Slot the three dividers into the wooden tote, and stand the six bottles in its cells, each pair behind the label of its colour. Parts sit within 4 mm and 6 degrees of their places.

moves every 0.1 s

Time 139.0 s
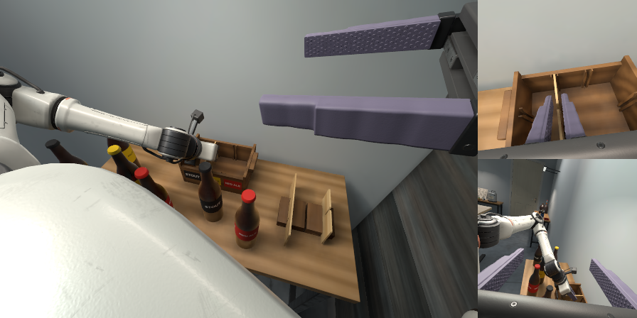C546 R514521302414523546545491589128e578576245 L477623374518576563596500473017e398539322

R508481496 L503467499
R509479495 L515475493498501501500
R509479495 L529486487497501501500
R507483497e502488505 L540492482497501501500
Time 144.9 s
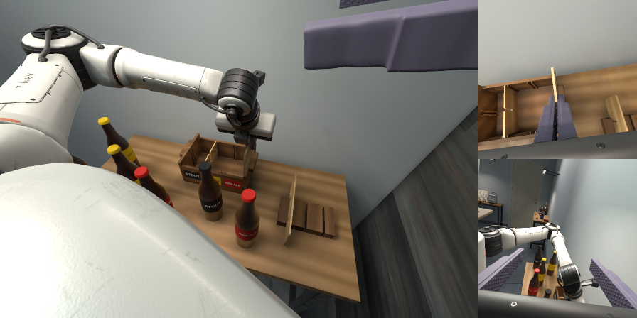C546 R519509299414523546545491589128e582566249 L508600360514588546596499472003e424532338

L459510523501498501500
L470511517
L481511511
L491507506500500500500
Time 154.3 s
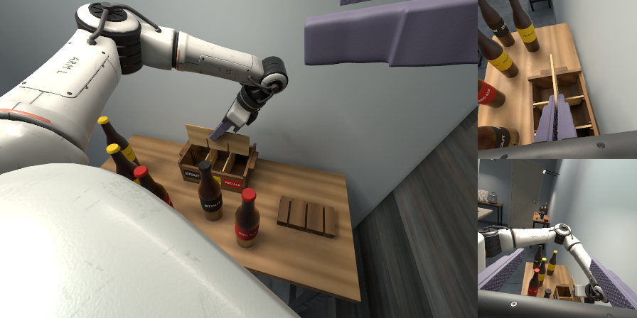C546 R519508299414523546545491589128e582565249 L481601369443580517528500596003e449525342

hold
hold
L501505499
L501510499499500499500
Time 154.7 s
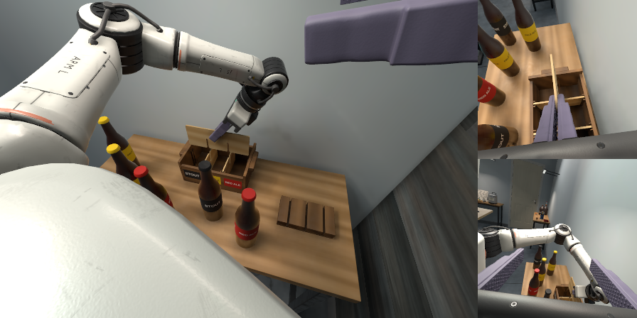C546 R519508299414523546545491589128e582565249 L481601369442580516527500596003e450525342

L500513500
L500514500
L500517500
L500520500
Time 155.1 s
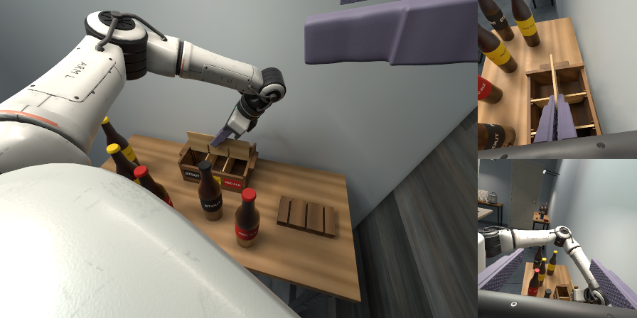C546 R519508299414523546545491589128e582565249 L481608369442580516527501596003e451528342

L500524500
L500527500
L500528500
L500527500
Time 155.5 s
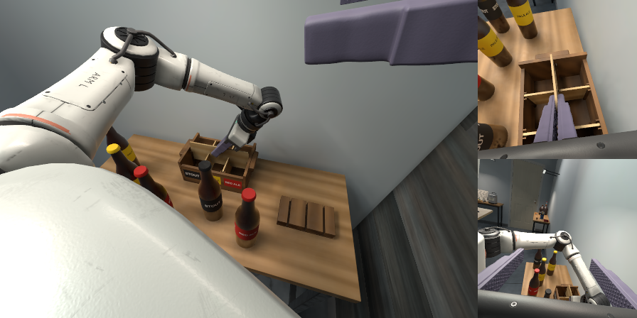C546 R519508299414523546545491589128e582565249 L481619369442580515527501596003e453534343

L500522500
L500515500
L500507500
L500502500
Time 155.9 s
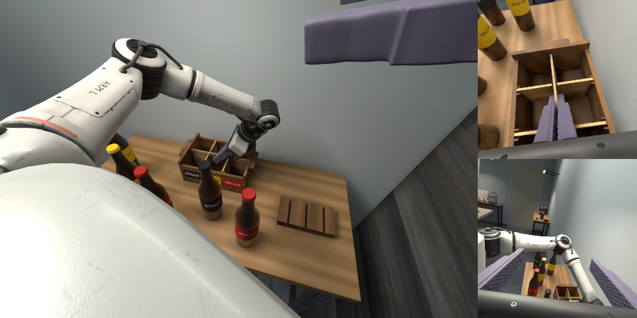C546 R519508299414523546545491589128e582565249 L481626369442580516527501596003e455537343

hold
hold
L500501500500500500514
hold
hold
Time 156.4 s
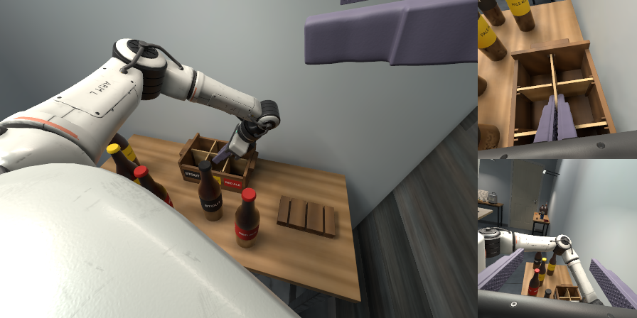C546 R519508299414523546545491589128e582565249 L481627369442580516527500596007e455538343

hold
L500500500
hold
hold
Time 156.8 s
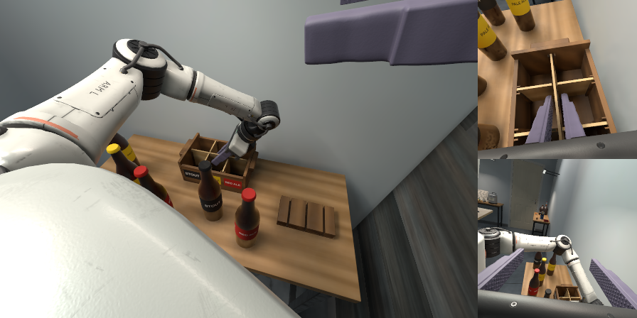C546 R519508299414523546545491589128e582565249 L481627369442580516527500596017e455538343

hold
L500489500
L500478500500500500540
L500468500500500500540
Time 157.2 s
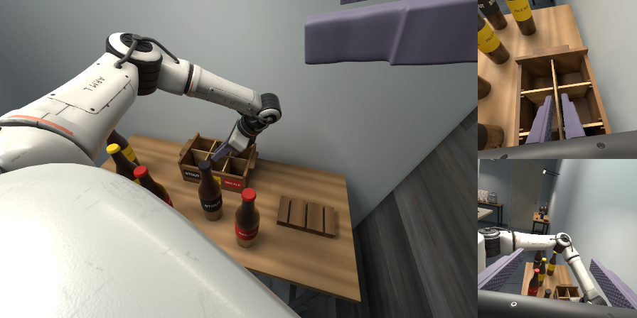C546 R519508299414523546545491589128e582565249 L481620369442580516527500596017e454535343

L496463500500502500540
L483467501500507500540e474480498
L467474502500512500540e457483495
L457480502499515499524e444488490
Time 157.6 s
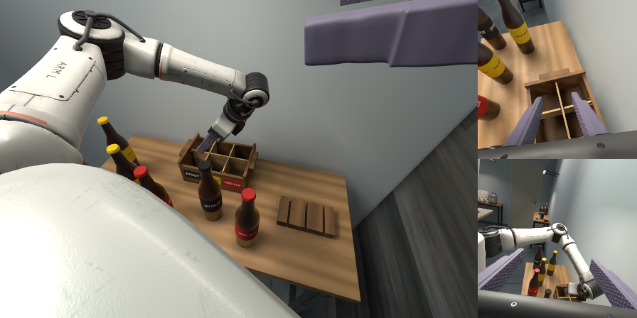C546 R519508299414522546545491589128e582565249 L471607369446581524540500592057e441527341

L452482503499516499500
L451482504499515499500
L451481504499515500500
L451480503500515501500
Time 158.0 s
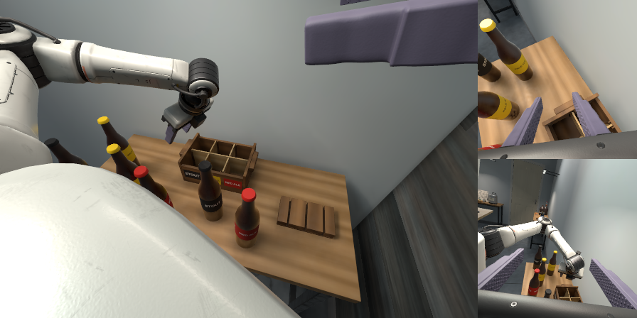C546 R519508299414522546545491589128e582565249 L449598371455582535561500579058e412528331

L452479501501514502500
L453477497502512503500
L453475494503511504500
L454475491504511505500
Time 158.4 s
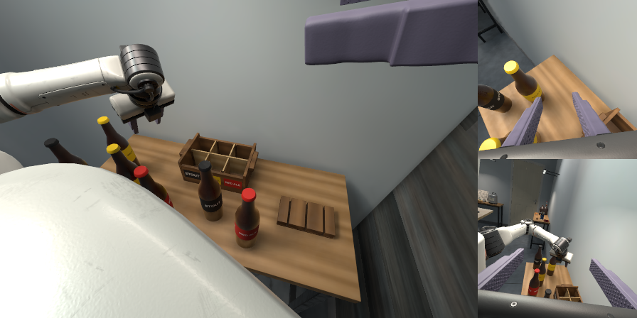C546 R519508299414523546545491589128e582565249 L429588369460579547575499566058e389541311

L454477488505510505500e470525444
L454480487505510505500e472510437
L455483487505510505500e478500434
L464492493504508504500e485500443
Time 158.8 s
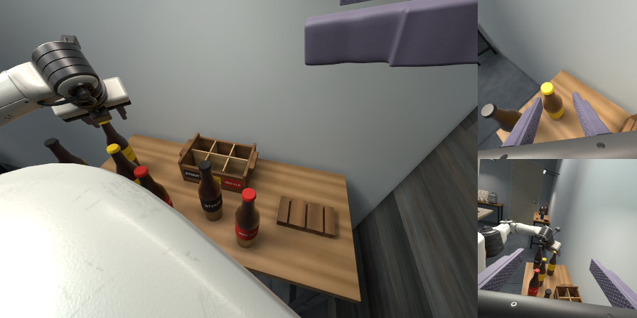C546 R519508299414523546545491589128e582565249 L409580364463573558584500554058e377548284

L476501498503505503500e494502463
L489503501
L497502501500501500500
hold
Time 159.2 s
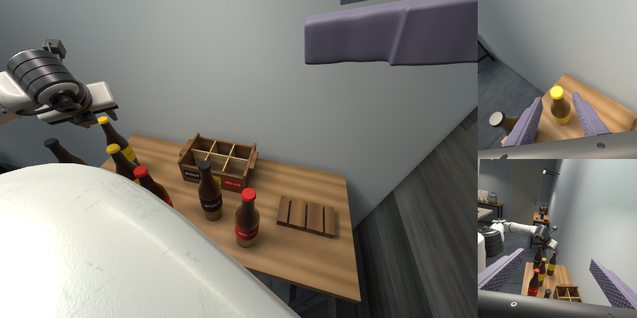C546 R519508299414523546545491589128e582565249 L405580364465571561586500550058e375549273

hold
L497507505
L493515512
L490522518
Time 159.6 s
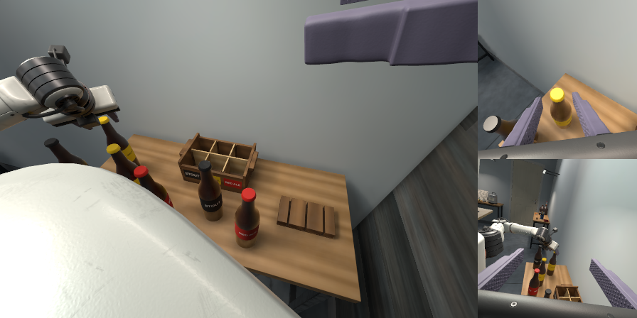C546 R519508299414523546545491589128e582565249 L403585368465571561586500550058e375549273

L489525521
L490521518e501502505
L492515512
L496508506
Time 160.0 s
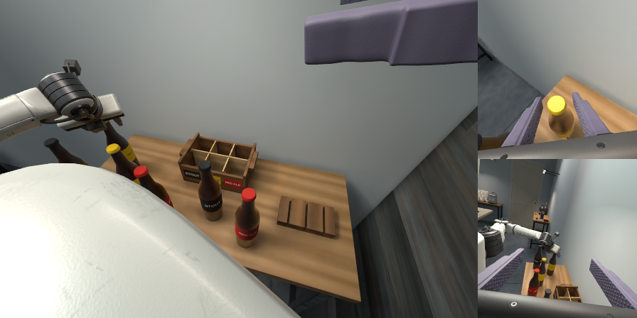C546 R519508299414523546545491589128e582565249 L399593375464571561586500550058e375549275

hold
L500500500
L500500500500500500460
L500500500500500500460
L500500500500500500460
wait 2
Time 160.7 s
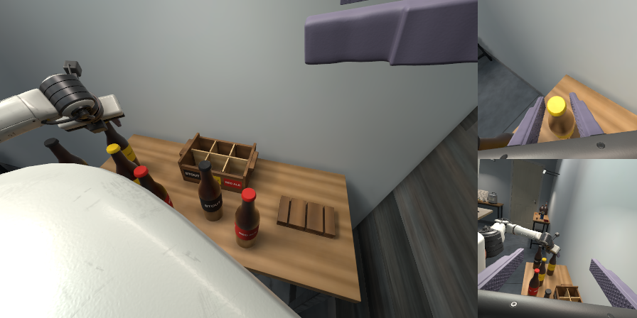C546 R519508299414523546545491589128e582565249 L399593375465571561586500550037e375549276

L500500500500500500463
hold
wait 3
L501491500
L505481501500502500500
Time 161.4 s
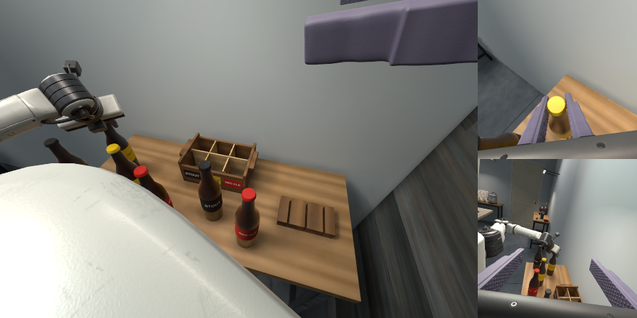C546 R519508299414523546545491589128e583565249 L399593375465571560586500550030e375548276

L518471504501506500500
L532466505501508500500
L541466507501510500500e505498526
L545469508501512500500e506498527
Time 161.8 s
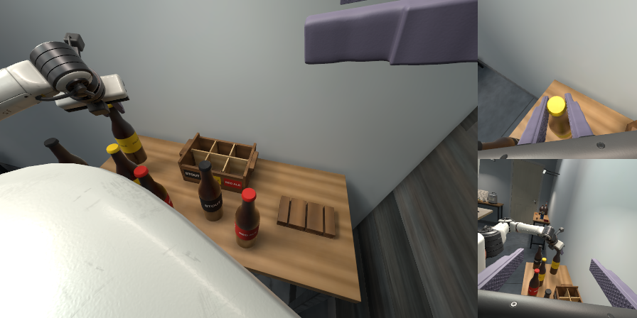C546 R519508299414523546545491589128e582565249 L411579377472571564592500540030e376547283

L546472507501513500500e508495528
L547474506501513500500e510492530
L548477506501513500500e511492531
L549478506500513500500
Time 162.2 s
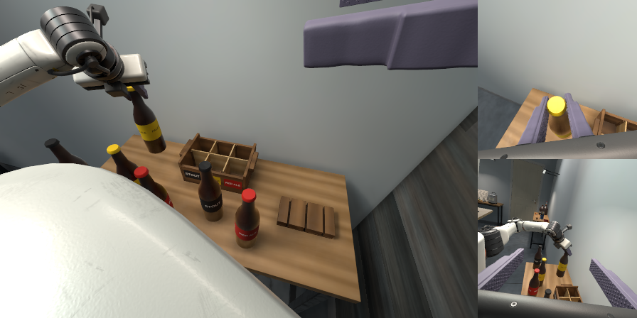C546 R519508299414523546545491589128e583565249 L432568380485571569598500521030e381544297

L551481505500514500500
L552484504501514500500
L552489502501513500500
L553492502500513500500
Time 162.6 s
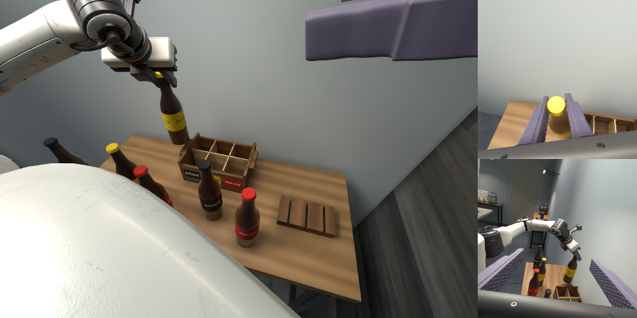C546 R519507299414523546545491589128e583565249 L455562382499571570600500501030e388538310

L554497501500513499500
L553500500501512499500
L551504500500512500500
L547506500500513500500e520490517
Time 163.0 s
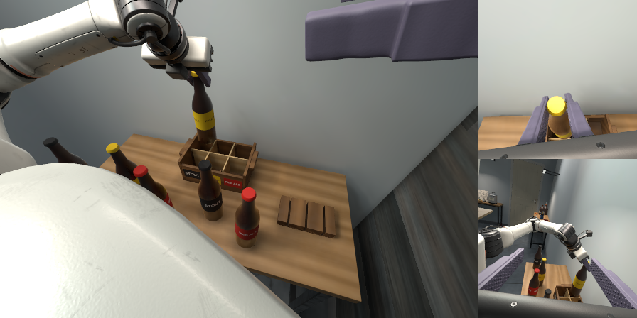C546 R519507299414523546545491589128e583565249 L478562382513571569598500482030e398533322

L534506499500511500500
L518504499501508500500
L507503498
L501500499500501500500
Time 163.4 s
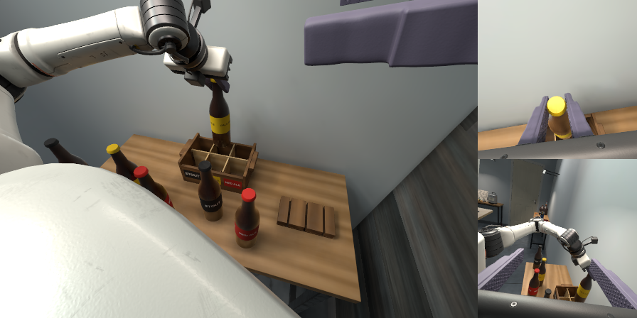C546 R519508299414523546545491589128e582565249 L488566382521571567595500470030e401532324

hold
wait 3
L499498499
hold
hold
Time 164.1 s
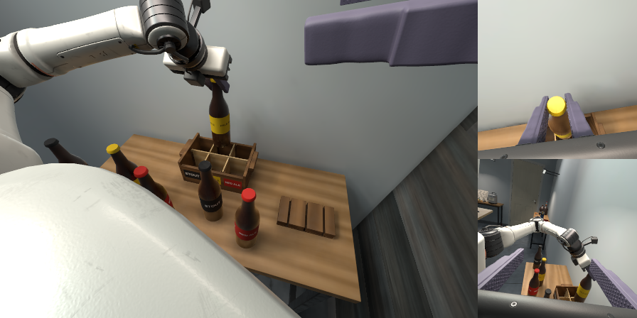C546 R519508299414523546545491589128e582565249 L488566382521571567595500470030e401532324

hold
L501507499499500500500
L501516500
L500523500499500500500
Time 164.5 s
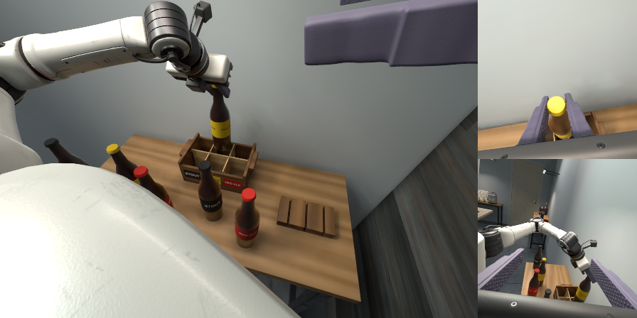C546 R519508299414523546545491589128e582565249 L489571382521572567595500470030e401533324

L500527499
L499534499
L499539499
L499534499
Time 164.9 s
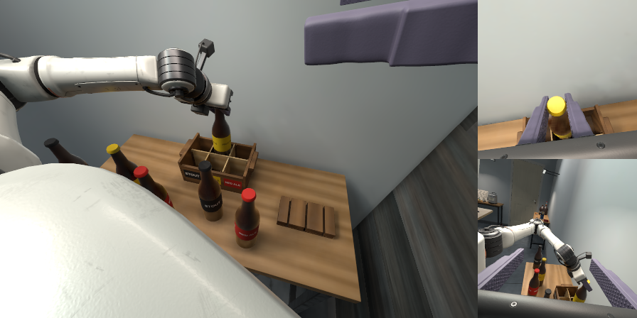C546 R519508299414523546545491589128e582565249 L488587382521572566595499470030e400535323

L500524499
L500512499
hold
hold
hold
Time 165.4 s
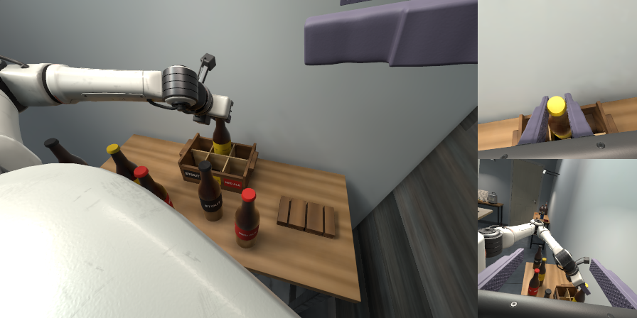C546 R519508299414523546545491589128e582565249 L488591382521572566595499470030e400536324

L500501499499500501516
hold
L499500500500500500500
L499500500
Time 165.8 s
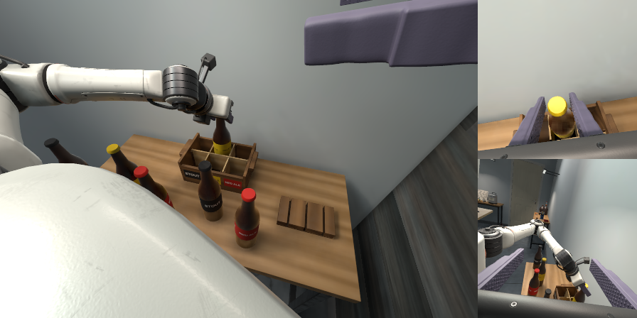C546 R519508299414523546545491589128e582565249 L488591382521572566595500470046e401536324

hold
hold
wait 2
L499491496500500500512
L497481492
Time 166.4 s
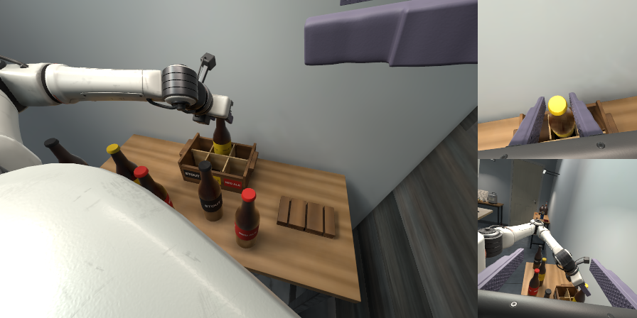C546 R519508299414523546545491589128e582565249 L488590381521572566595500470046e400536323

L495471488
L491467485499498500500
L479474485498492501500
L466484487498487501500
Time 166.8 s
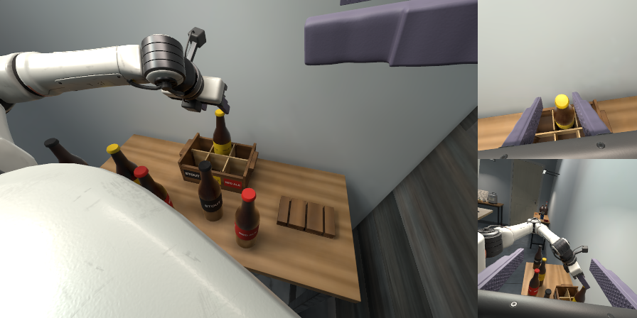C546 R519508299414523546545491589128e582565249 L483578375518573566597500475058e397535321

L457492490498484500500
L453497492497482500500
L453500492496482501500
L455501493497482501500e488507485
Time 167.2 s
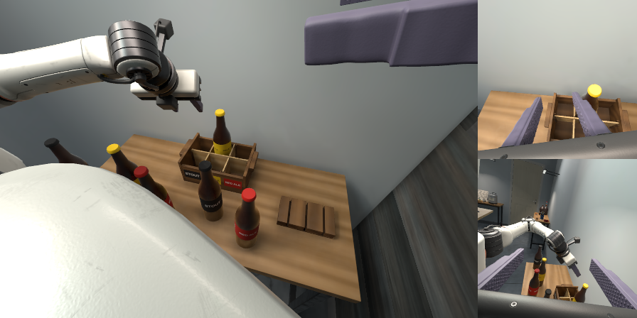C546 R519508299414523546545491589128e582565249 L463575371501576565600499500058e390537313

Re501500500 L456501494498482500500e490508486
L458500494498482500500
L459500493498482500500
L459501492498481500500
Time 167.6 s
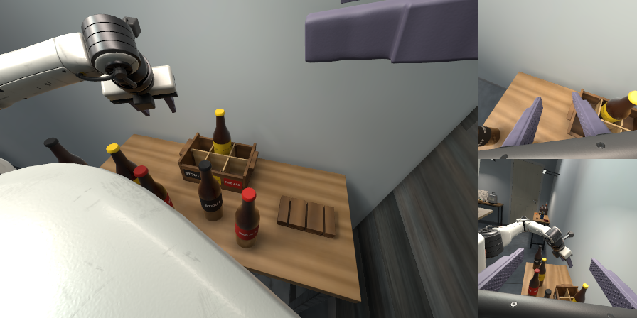C546 R519508299414523546545491589128e583565249 L444575368484578561596499527058e385539306

L460500491499481500500
L460499489499482501500e492507486
L458499485500482501500e490505481
L456500483501482501500e487497474
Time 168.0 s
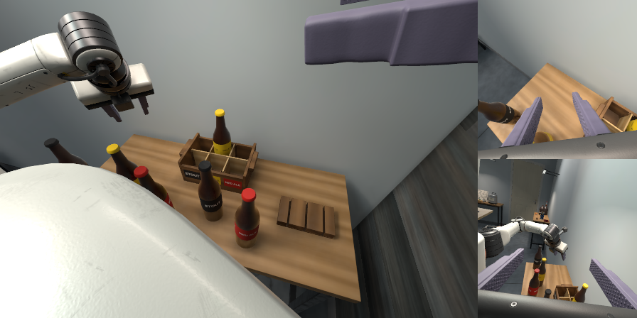C546 R519508299414523546545491589128e583565249 L426575363468578553585499553058e381542298

L453501479501482501500e486490467
L452501476501482502500e486484463
Re500500500 L452503475501483502500e488478458
L452505474501485502500e492473454
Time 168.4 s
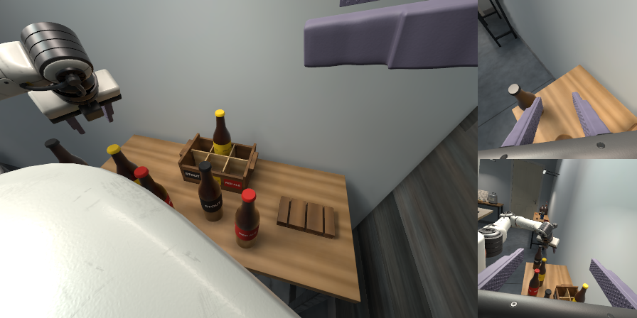C546 R519508299414523546545491589128e583565249 L405577353453577544568500574058e375535282

L454506474501485502500e495476456
L457506476501486502500
L469507483501488502500
L482506491500491501500
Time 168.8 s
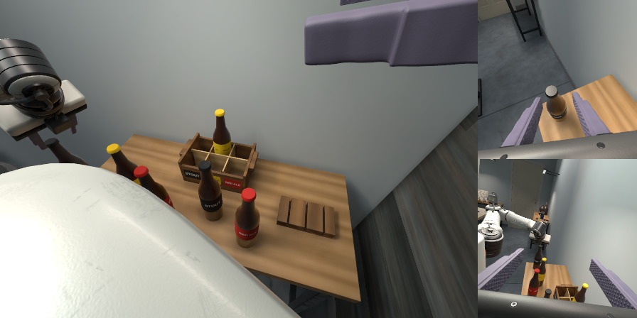C546 R519508299414523546545491589128e583565249 L387579343443574534551500586058e374528266

L492504497
L498501499500499500500
hold
hold
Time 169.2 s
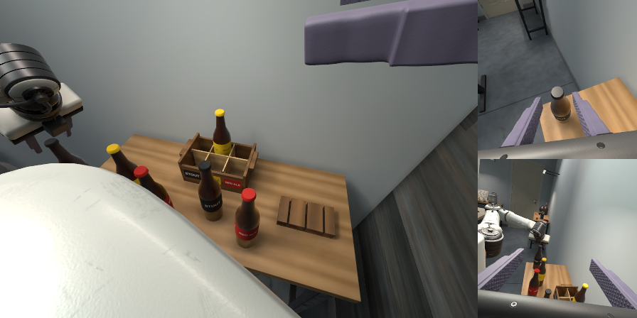C546 R519508299414523546545491589128e583565249 L385580342441574532548500588058e374528265

hold
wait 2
L501501501
hold
hold
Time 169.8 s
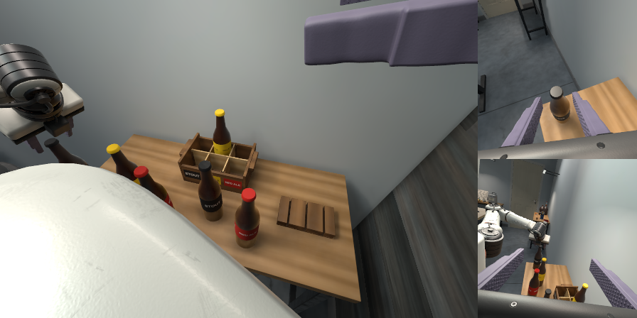C546 R519508299414523546545491589128e583565249 L385580343441574532548500588058e374528266

hold
L494507502
L488515506
L482522509
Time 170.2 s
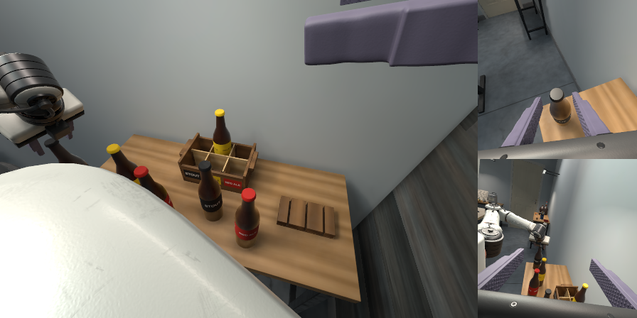C546 R519508299414523546545491589128e583565249 L382585344441574532548500588058e374528265

L480525510
L483522509
L487516507
L493508503
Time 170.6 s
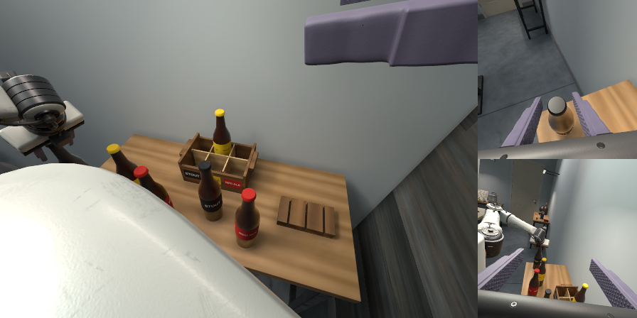C546 R519508299414523546545491589128e583565249 L375593348441574532548500588058e374527265

L499502501
hold
L500500500500500500460
L500500500500500500460
L500500500500500500460
hold
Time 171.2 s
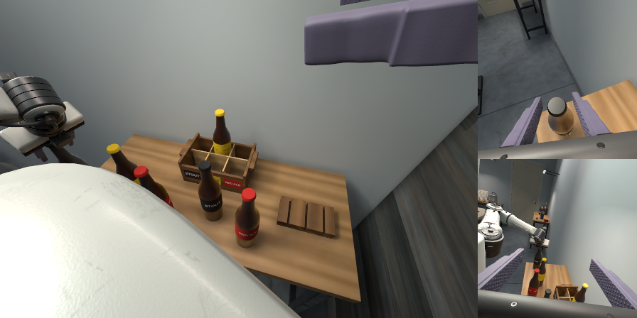C546 R519508299414523546545491589128e583565249 L375594348441574532548500588058e374527265

hold
L500500500500500500463
hold
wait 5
L502491501500501500500
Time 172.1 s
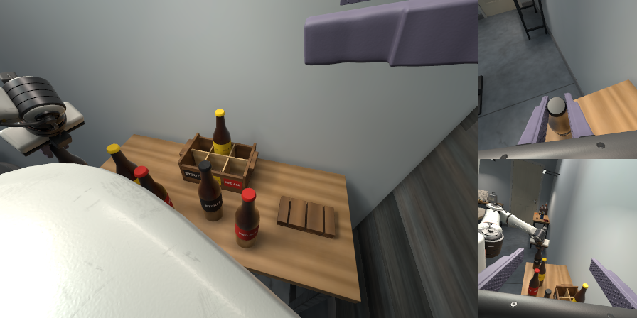C546 R519508299414523546545491589128e583565249 L375594348441574532548500588030e374527265

L506481503500504500500e500501495
L517474510501510500500e501502499
L529473516501515500500e501501505
L537475520501517500500e500500510
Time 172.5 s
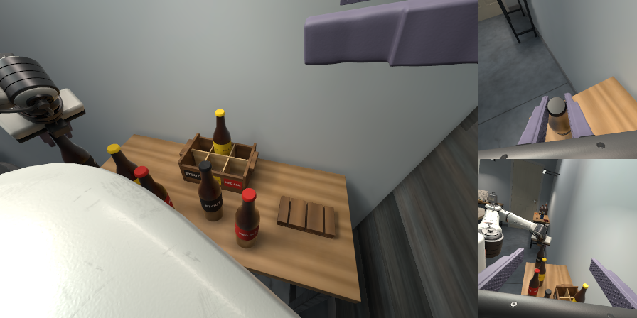C546 R519508299414523546545491589128e583565249 L382584352446575539559500580030e374528265

L539479521501518500500e501501514
L540481521501519500500e501502515
L541482520500519501500e500502517
L542482520501519500500e502502519
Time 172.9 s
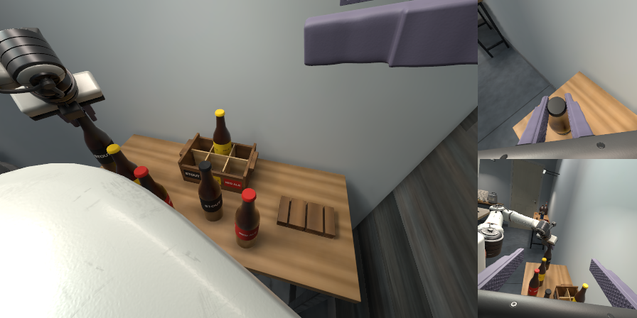C546 R519508299414523546545491589128e583565249 L400576361459575553580500561030e374528272

L543483520501518500500e501503520
L544484519501518500500e504504525
L544485518500518500500
L545485518500519500500
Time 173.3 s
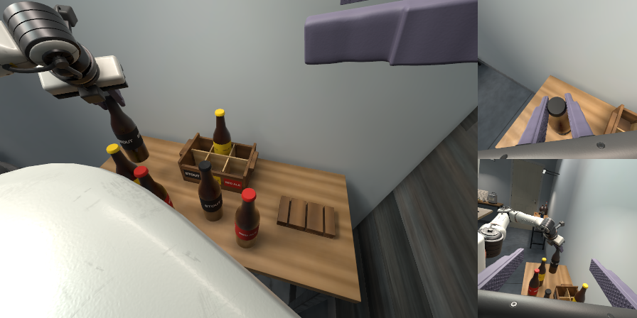C546 R519508299414523546545491589128e583565249 L419570370476575562593500536030e376530283

L547486518501519500500
L549488518501518500500
L549489517501518500500
L549491516501518500500
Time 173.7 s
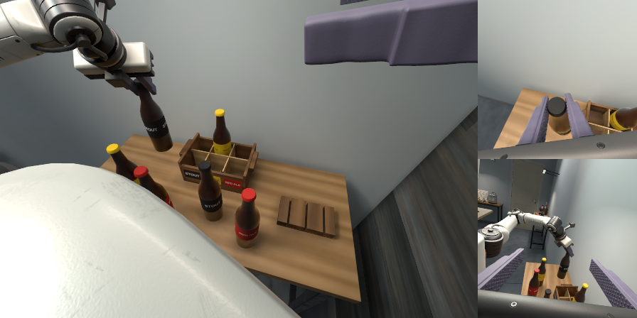C546 R519508299414523546545491589128e583565249 L440565378494575566600501509030e381531297

L550493514500519499500
L549495513500519499500
L546498513501518500500
L539500510501518500500
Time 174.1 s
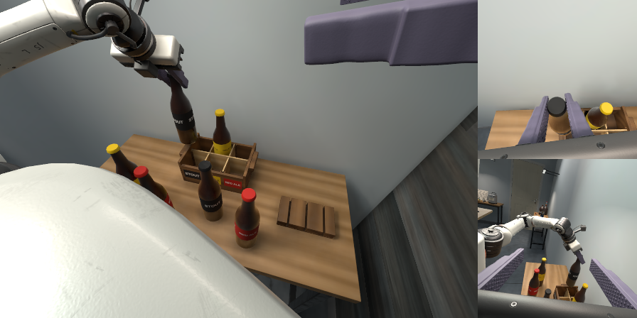C546 R519508299414523546545491589128e583565249 L462563384513574565598500480030e387533309

L532502507500517500500
L520503504500513500500
L510503501501509500500
L503501499
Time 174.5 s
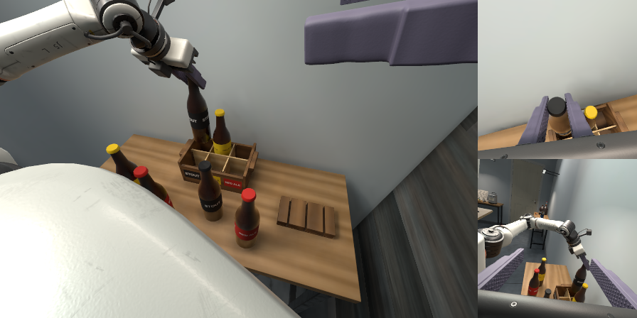C546 R519508299414523546545491589128e583565249 L472565386526574562592500460030e389533311

L500499499500501500500
hold
hold
L499508499499500500500
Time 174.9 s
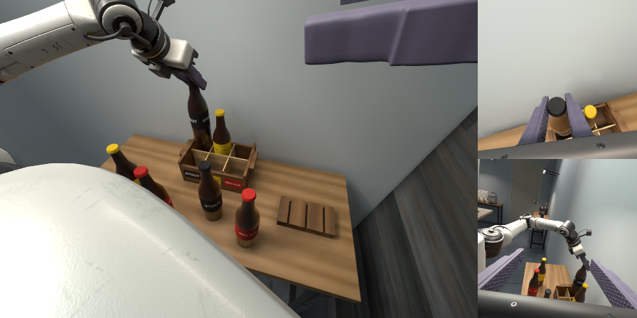C546 R519508299414523546545491589128e583565249 L472565386527574561591500459030e389533311

L499517499
L499523499499500500500
L500527499
L500534499
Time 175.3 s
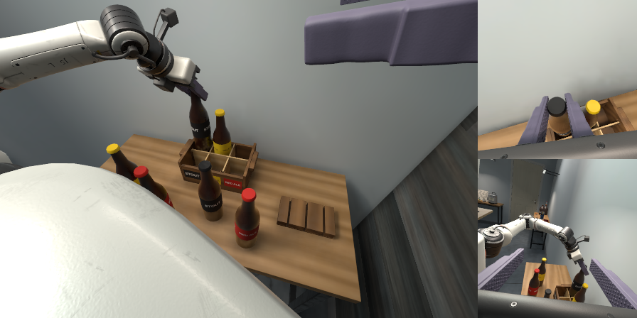C546 R519508299414523546545491589128e583565249 L472576386527575560591500459030e388533310

L500539499
L500534499
L500524498
L500511498
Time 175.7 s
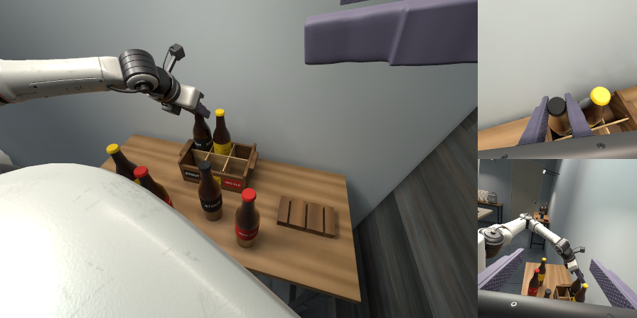C546 R519508299414523546545491589128e583565249 L472591386527575560591500459030e388532310

hold
L499500499
hold
L499501500500500500516
hold
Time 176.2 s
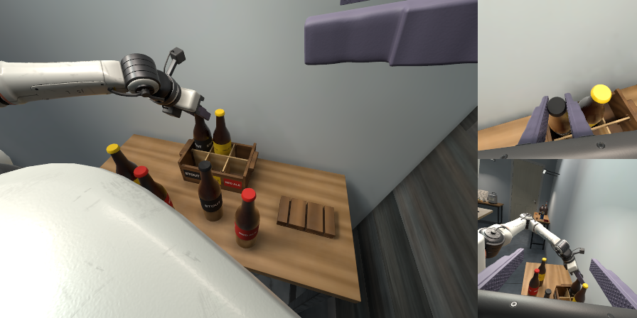C546 R519508299414523546545491589128e583565249 L472592386527575561591500459030e388532310

hold
hold
hold
hold
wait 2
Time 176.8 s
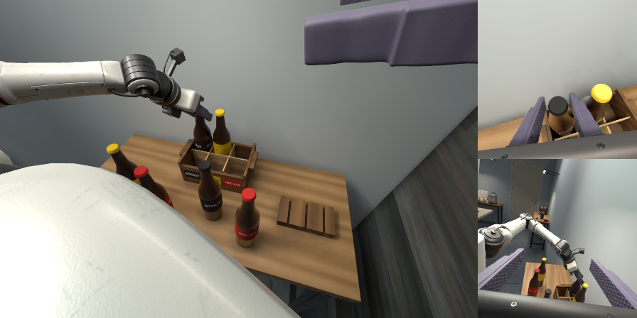C546 R519508299414523546545491589128e583565249 L472592386527575560591500459046e388532310

L499490496500500500512e498503498
L497479492
L496470488499502500500
L497467483499504501500
